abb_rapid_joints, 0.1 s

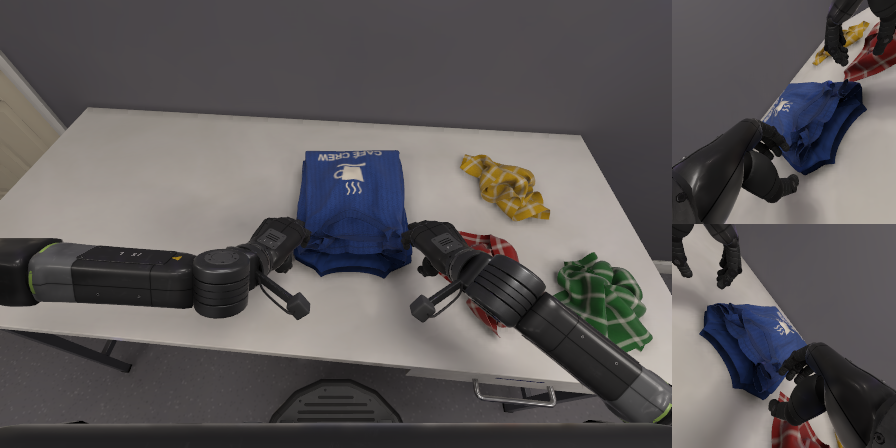R joints 2 44 -32 136 9 -63 31, 365 -159 941, 28 1 -96, 88 39 26, 38, tips 15 20 125, 21 73 126, 4 73 125, -12 74 122, -27 76 109. L joints 62 46 -100 133 3 -68 76, 371 81 943, 28 -3 -96, -85 45 -26, 36, tips 15 -21 124, 21 -73 125, 4 -73 125, -12 -74 122, -28 -76 109. Torso joints 393. Base. Head 0 54. Camera 63 0 1474, 58 0 -81, 0 -100 0
T_ROB_R: MoveAbsJ [2.4,44.1,-32.3,136.0,8.8,-63.3,31.3], vmax, fine, tool0;
T_ROB_R: g_MoveTo 37.9;
T_ROB_R: Set_thumb [15.4,20.3,124.8];
T_ROB_R: Set_index [20.8,73.3,125.6];
T_ROB_R: Set_middle [4.0,73.2,125.4];
T_ROB_R: Set_ring [-12.2,74.0,121.8];
T_ROB_R: Set_little [-27.5,75.9,109.4];
T_ROB_L: MoveAbsJ [62.2,46.2,-100.1,132.5,2.6,-68.2,75.8], vmax, fine, tool0;
T_ROB_L: g_MoveTo 36.5;
T_ROB_L: Set_thumb [15.3,-21.5,124.0];
T_ROB_L: Set_index [21.1,-73.0,125.1];
T_ROB_L: Set_middle [4.0,-72.9,124.9];
T_ROB_L: Set_ring [-12.4,-73.8,121.6];
T_ROB_L: Set_little [-27.8,-75.7,109.3];
Set_torso [392.6];
Set_base [0.0,0.0,0.0];
Set_head [-0.1,54.4];

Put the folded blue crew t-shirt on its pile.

T_ROB_R: MoveAbsJ [10.7,46.5,-34.5,131.4,22.9,-61.3,24.2], vmax, fine, tool0;
T_ROB_R: g_MoveTo 36.1;
T_ROB_R: Set_thumb [15.3,21.8,124.8];
T_ROB_R: Set_index [20.9,73.1,125.7];
T_ROB_R: Set_middle [3.9,72.8,125.4];
T_ROB_R: Set_ring [-12.2,72.4,121.8];
T_ROB_R: Set_little [-27.4,75.0,109.4];
T_ROB_L: MoveAbsJ [67.2,45.9,-99.8,128.1,13.2,-59.4,69.4], vmax, fine, tool0;
T_ROB_L: g_MoveTo 31.6;
T_ROB_L: Set_thumb [15.3,-26.7,123.6];
T_ROB_L: Set_index [21.1,-70.3,125.1];
T_ROB_L: Set_middle [4.0,-72.4,125.0];
T_ROB_L: Set_ring [-12.4,-73.3,121.6];
T_ROB_L: Set_little [-27.7,-75.7,109.3];
Set_base [0.0,0.1,0.0];
